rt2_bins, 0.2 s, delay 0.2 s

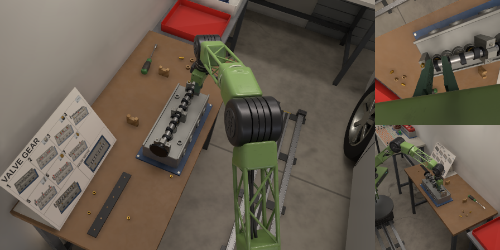R 988 -221 165, 2 1 -100, -64 77 -1, 20. Base. Camera 194 300 1205, 50 -31 -81, -40 -91 11

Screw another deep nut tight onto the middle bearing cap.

0 117 137 129 130 127 179 206 128 128 128
